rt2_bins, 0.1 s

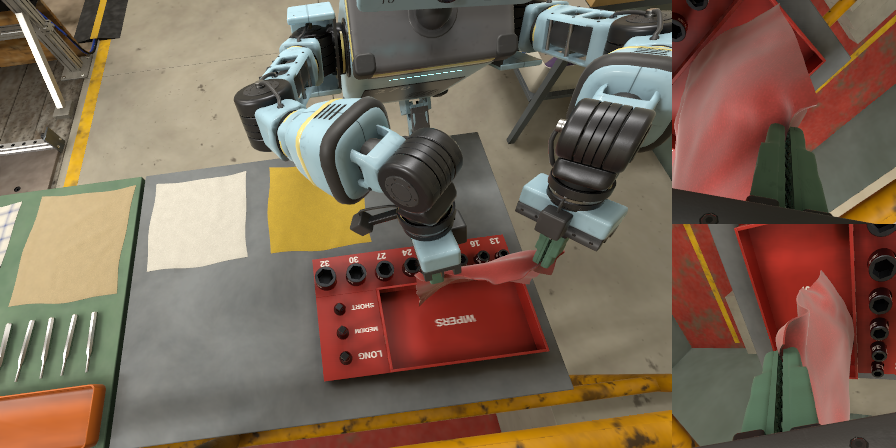R 668 -115 265, 32 20 -93, -95 0 -33, 2. L 666 58 262, 39 1 -92, 78 53 33, 2. Base. Camera 796 -256 775, -42 0 -91, 13 99 -6

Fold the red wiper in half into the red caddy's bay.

0 122 128 138 127 126 127 255 122 129 137 128 126 129 255 128 128 128
